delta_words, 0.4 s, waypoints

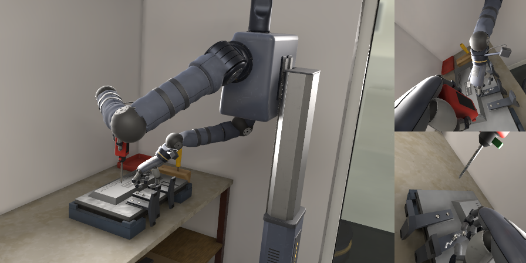R -158 676 1535, -2 100 -5, -97 -3 -23, 15, tips 18 25 106, 17 69 107, 6 43 74, -10 41 66, -21 39 59. L -236 464 1435, 1 100 2, -22 2 -97, 36, tips 15 -22 124, 21 -73 125, 4 -73 125, -13 -69 122, -28 -69 109. Base. Camera 794, 2 27 96, 100 -7 0

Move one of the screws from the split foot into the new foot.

R left 4 down 11 away 3 tipaway 3 ccw 4 tipright 1 close 1t500500500i500501500m500500499r500500500l500500499 L up 1 close 15t501471492i499518496m500509498r501504499l500500500 B500500500
